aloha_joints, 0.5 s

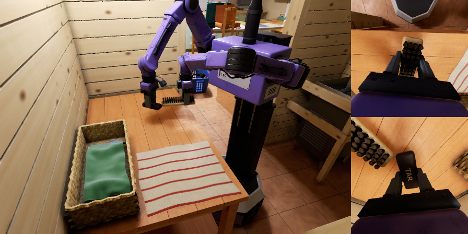R joints 151 0 4 111 10 -46 78, 476 -222 907, 1 0 -100, 87 49 1, 41. L joints 110 -8 77 98 -47 -86 96, 308 -145 903, 0 -1 -100, 48 88 -1, 45. Torso joints 697. Base. Camera 916 601 1418, -49 -68 -54, -81 59 0
[1.917, -0.137, 1.345, 1.702, -0.812, -1.498, 1.684, 0.48, 2.639, -0.004, 0.063, 1.936, 0.172, -0.804, 1.359, 0.44, 0.697, 0.000, 0.000, 0.000]

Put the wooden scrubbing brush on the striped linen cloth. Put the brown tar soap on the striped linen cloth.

[1.918, -0.037, 1.383, 1.843, -0.822, -1.539, 1.590, 0.42, 2.743, 0.111, 0.096, 2.074, -0.006, -0.801, 1.099, 0.33, 0.697, 0.000, 0.000, 0.000]
